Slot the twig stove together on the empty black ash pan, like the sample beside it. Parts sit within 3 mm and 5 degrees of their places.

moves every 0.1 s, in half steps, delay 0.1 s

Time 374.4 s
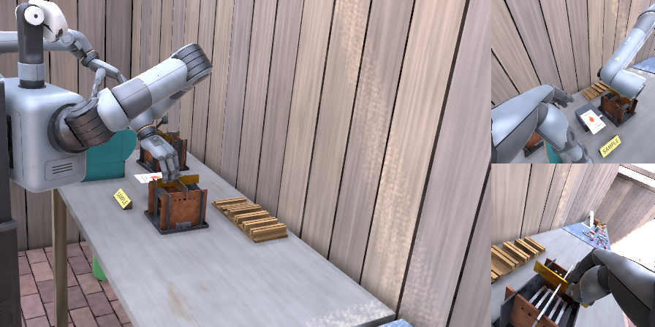C519 R459645631526596501559484421000t517541623i524555625m506553624r487550621e473553596 L399601687518589457406504467096t517513622i529394623m506393625r482393621e281572677

R499504501
R500504497
hold
hold
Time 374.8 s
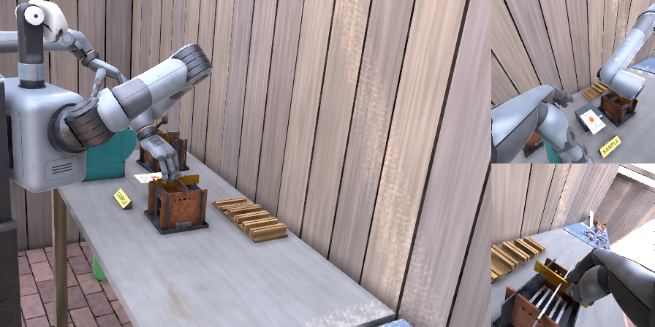C519 R459645631526596501559484421000t517541623i524555625m506553624r487550621e473553596 L399601687518589457406504468096t517513622i529394623m506393625r482393621e281572677

hold
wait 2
R499504501501498501500
R497506503
R497508503501498501500
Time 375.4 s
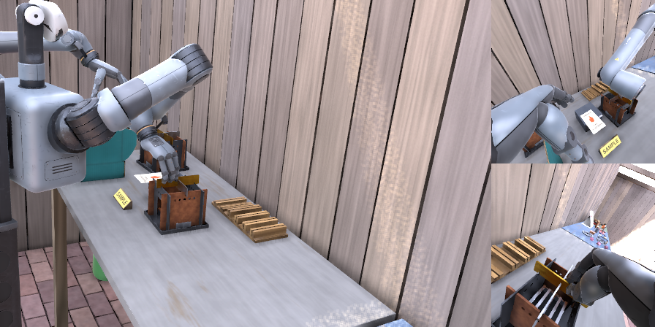C519 R459645631526596501560485421000t517541623i524555625m506553624r487550621e473553596 L399601688519589457406504467096t517513622i529394623m506393625r482393621e281572677

R499508501t505533482i498474486r501493496
R499508501
R499508501
R499510501
